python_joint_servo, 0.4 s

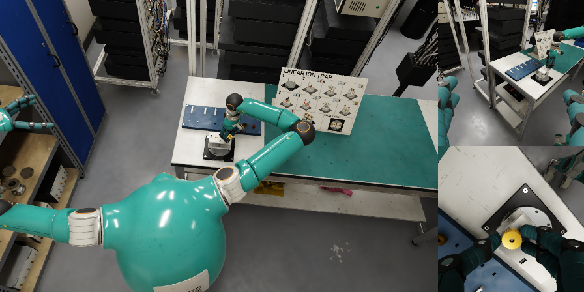R joints 73 100 -63 122 -80 81 106, 360 -374 120, 0 0 -100, -42 91 0, 23, tips 0 -20 146, 12 20 146, -12 20 146. L joints 50 71 24 93 -57 93 -113, 419 318 450, 35 -87 -34, -92 -38 2, 126, tips 0 75 145, 12 -74 147, -12 -74 147. Torso joints 476. Base. Camera -393 -2 1272, 51 -22 -83, -32 -95 5
right.servo_j([1.267, 1.738, -1.095, 2.126, -1.398, 1.417, 1.844])
right.gripper.move(0.023)
right.move_thumb(0.000, -0.020, 0.146)
right.move_index(0.012, 0.020, 0.146)
right.move_middle(-0.012, 0.020, 0.146)
left.servo_j([0.868, 1.231, 0.411, 1.630, -0.988, 1.619, -1.970])
left.gripper.move(0.126)
left.move_thumb(0.000, 0.075, 0.145)
left.move_index(0.012, -0.074, 0.147)
left.move_middle(-0.012, -0.074, 0.147)
torso.move(0.476)
base.move(0.000, 0.000, 0.000)

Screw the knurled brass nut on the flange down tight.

right.servo_j([1.228, 1.728, -1.046, 2.123, -1.404, 1.430, 0.960])
right.gripper.move(0.025)
right.move_thumb(0.000, -0.021, 0.146)
right.move_index(0.012, 0.021, 0.146)
right.move_middle(-0.012, 0.021, 0.146)
